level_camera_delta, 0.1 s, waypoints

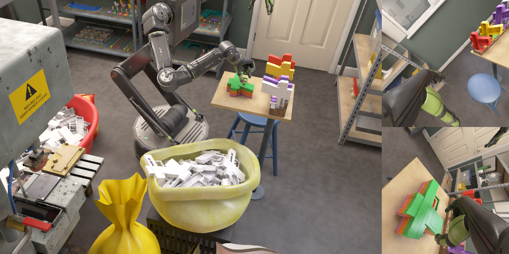R 312 888 1418, 41 88 -24, 50 1 87, 40, tips 15 9 124, 15 85 126, 6 44 74, -10 40 66, -21 39 60. L 415 713 1863, 0 100 0, -88 0 48, 96, tips 15 12 123, 21 -106 124, 4 -106 125, -13 -107 122, -28 -104 102. Base. Camera 975, 3 65 76, 100 -4 0

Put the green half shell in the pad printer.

R513530492500500499501t500499500i500500500m500500499r500500500l500500500 L501500500 B500500500
